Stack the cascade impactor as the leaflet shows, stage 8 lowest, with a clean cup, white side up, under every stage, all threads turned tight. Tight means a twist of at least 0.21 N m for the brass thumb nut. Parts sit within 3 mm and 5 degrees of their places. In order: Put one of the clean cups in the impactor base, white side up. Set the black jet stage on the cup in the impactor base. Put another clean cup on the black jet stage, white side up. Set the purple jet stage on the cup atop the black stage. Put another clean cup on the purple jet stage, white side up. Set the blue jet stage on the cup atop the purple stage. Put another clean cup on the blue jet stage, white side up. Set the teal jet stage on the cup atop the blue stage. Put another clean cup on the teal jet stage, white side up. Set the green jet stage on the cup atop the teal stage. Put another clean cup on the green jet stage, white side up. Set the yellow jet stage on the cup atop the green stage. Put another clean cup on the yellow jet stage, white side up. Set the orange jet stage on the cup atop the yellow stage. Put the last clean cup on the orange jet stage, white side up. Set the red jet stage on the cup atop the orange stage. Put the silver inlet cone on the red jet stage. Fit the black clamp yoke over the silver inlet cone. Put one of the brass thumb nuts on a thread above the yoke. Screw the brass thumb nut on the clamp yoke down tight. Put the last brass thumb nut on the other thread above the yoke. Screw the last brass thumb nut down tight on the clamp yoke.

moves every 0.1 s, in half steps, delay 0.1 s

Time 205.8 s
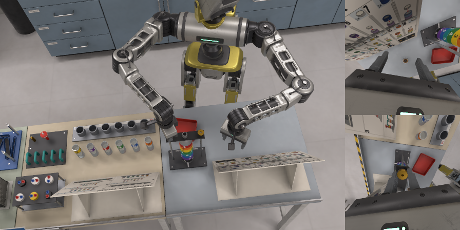C561 R469838410500600499477500597026e428782470 L537849405500600500414500552074e601802438

R498504501500612500500
R498504501500612500500
R498504501500604500512
R498504501500566500500
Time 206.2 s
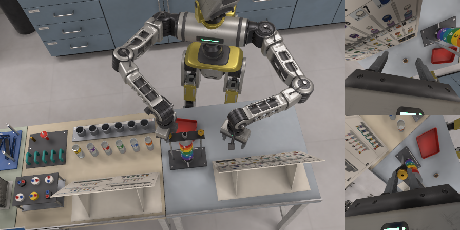C561 R469838410500600500553500585035e428781470 L537849405500600500414500552074e601802438

R500502500500526500500e501494502
R500500500
R500500500500492500500
R500500500500454500500
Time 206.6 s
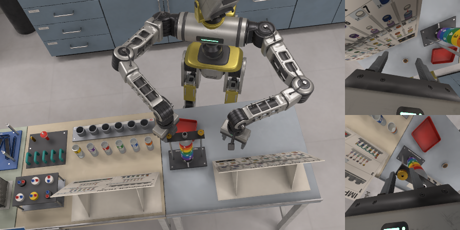C561 R469838410500600500561500579038e428780470 L537849405500600500414500552074e601802438

R500500500500412500500
R500500500500392500500
R500500500500388500500
R500500500500388500500
